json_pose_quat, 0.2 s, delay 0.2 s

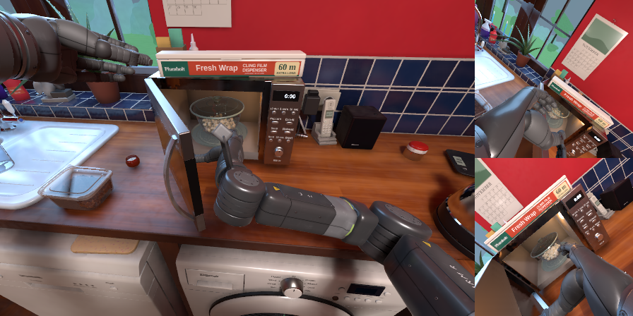R 529 78 1111, 63 74 -25, 76 -65 0, 96, tips 15 -26 115, 21 120 115, 4 121 116, -12 121 113, -28 117 93. L 451 162 1327, 59 -73 -34, -78 -63 0, 48, tips 15 -15 124, 21 -78 125, 4 -79 126, -13 -79 122, -27 -81 109. Base. Head 0 34. Camera 104 2 1389, 80 0 -60, 0 -100 0
{"right": {"position": [0.529, 0.078, 1.111], "rotation": [0.257, -0.716, -0.333, -0.558], "gripper": 0.096, "thumb": [0.015, -0.026, 0.115], "index": [0.021, 0.120, 0.115], "middle": [0.004, 0.121, 0.116], "ring": [-0.012, 0.121, 0.113], "little": [-0.028, 0.117, 0.093]}, "left": {"position": [0.451, 0.162, 1.327], "rotation": [0.250, 0.738, -0.351, 0.519], "gripper": 0.048, "thumb": [0.015, -0.015, 0.124], "index": [0.021, -0.078, 0.125], "middle": [0.004, -0.079, 0.126], "ring": [-0.013, -0.079, 0.122], "little": [-0.027, -0.081, 0.109]}, "base": [0.000, 0.000, 0.000], "head": [0.000, 0.600]}

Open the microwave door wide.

{"right": {"position": [0.504, 0.180, 1.110], "rotation": [0.282, -0.701, -0.362, -0.546]}, "left": {"position": [0.451, 0.165, 1.329], "rotation": [0.249, 0.739, -0.348, 0.520], "thumb": [0.015, -0.016, 0.124], "middle": [0.004, -0.078, 0.126], "ring": [-0.013, -0.078, 0.122], "little": [-0.028, -0.080, 0.109]}, "head": [-0.002, 0.599]}
